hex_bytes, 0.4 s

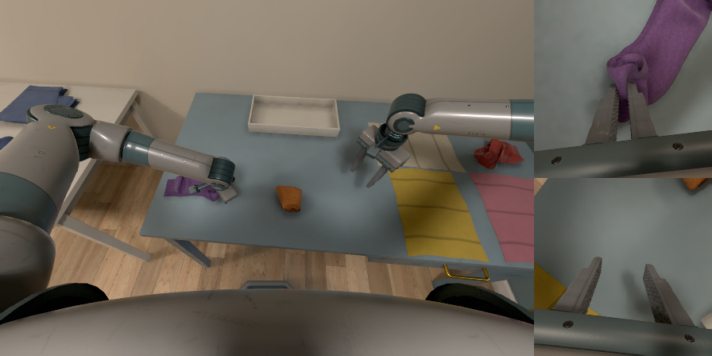R 312 594 378, 0 100 1, -54 -1 84, 60. L -179 741 396, -20 94 27, -56 -33 76, 14. Base. Head 0 58. Camera 1582, 0 85 53, 100 0 0

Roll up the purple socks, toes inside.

80080080080080080087F7FC8107FC7FC807806F47800800800800800
